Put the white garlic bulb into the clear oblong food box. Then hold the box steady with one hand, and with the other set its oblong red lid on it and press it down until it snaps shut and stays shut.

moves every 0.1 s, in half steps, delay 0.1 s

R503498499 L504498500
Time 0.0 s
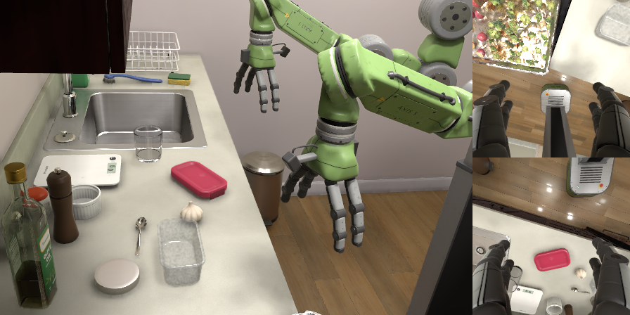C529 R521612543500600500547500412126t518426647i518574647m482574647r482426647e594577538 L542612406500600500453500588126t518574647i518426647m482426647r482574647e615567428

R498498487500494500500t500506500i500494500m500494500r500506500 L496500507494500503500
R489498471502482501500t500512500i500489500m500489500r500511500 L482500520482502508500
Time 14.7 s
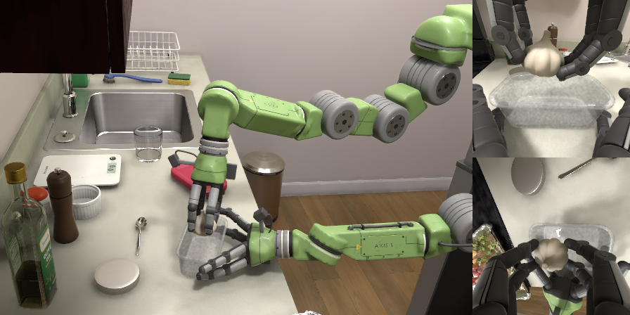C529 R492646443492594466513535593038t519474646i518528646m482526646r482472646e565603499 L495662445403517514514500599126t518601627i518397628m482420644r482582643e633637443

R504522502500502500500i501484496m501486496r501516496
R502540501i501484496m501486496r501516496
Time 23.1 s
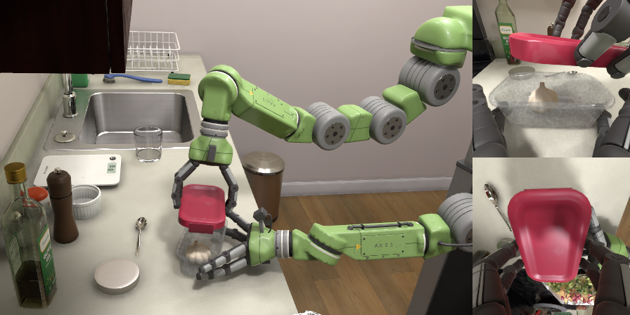C529 R492642452490594466599510498091t518446647i518553647m482553647r482445647e563613502 L495662445403517514514500599126t518601627i518397628m482420644r482582643e633636443

R520520493495518502500
R514518512497510501500
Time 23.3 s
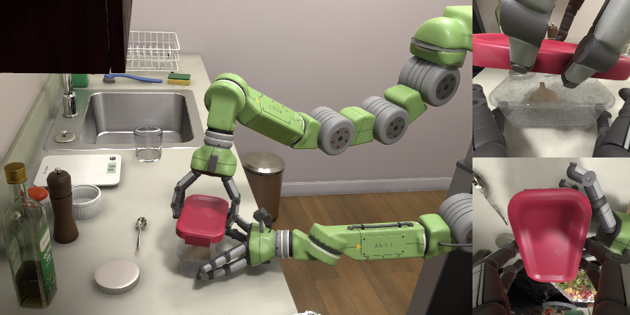C529 R494644445486593466599511487091t518446647i518553647m482553647r482446647e566618499 L495662445403517514515500599126t518601627i518397628m482420644r482582643e633636443

hold
hold
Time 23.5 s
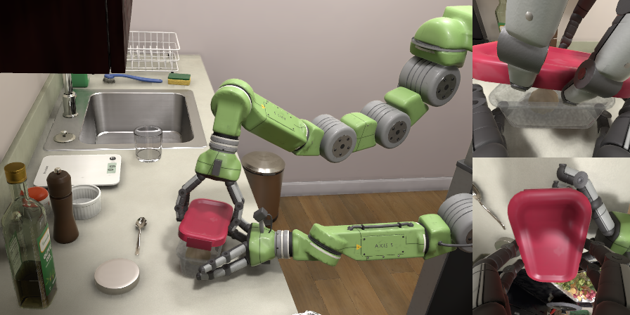C529 R495645446484592465598511484091t518446647i518553647m482553647r482446647e567619500 L495662445403517514515500599126t518601627i518397628m482420644r482582643e633637443

hold
hold
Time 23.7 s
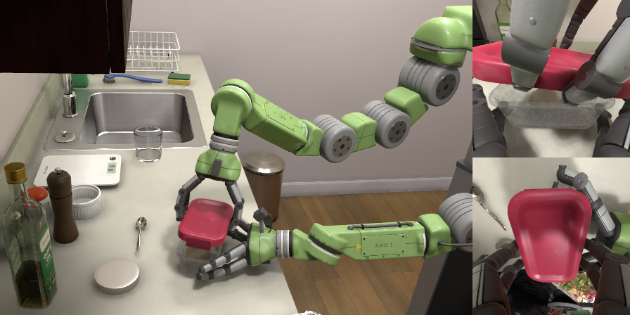C529 R494645446484593465598511484091t518446647i518553647m482553647r482446647e567619500 L495662445403517514514500599126t518601627i518397628m482420644r482582643e633637443

R504498502
R504502502
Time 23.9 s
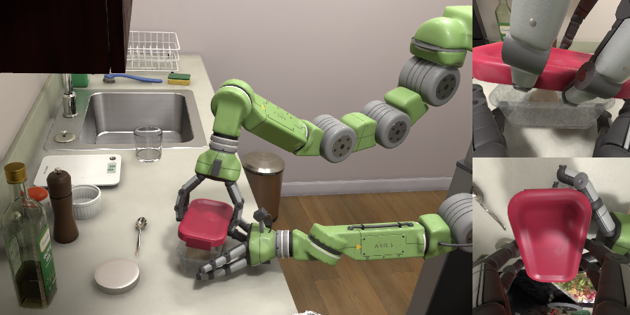C529 R495645446484593466598511484091t518446647i518553647m482553647r482446647e567619500 L495662445403517514515500599126t518601627i518397628m482420644r482582643e633636443

R504512502501500498500
R503518499
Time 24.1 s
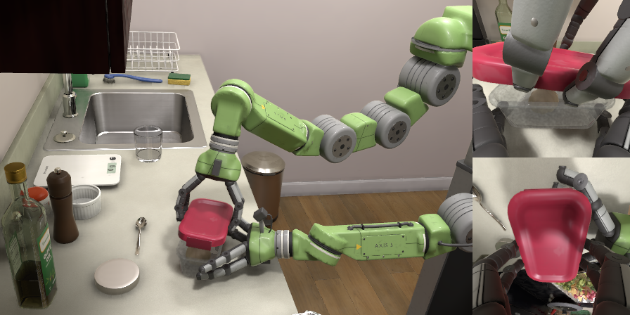C529 R495646446484593466598511484091t518446647i518553647m482553647r482446647e567620500 L495662445403517514515500599126t518601627i518397628m482420644r482582643e633636443

R503520499
R500518500
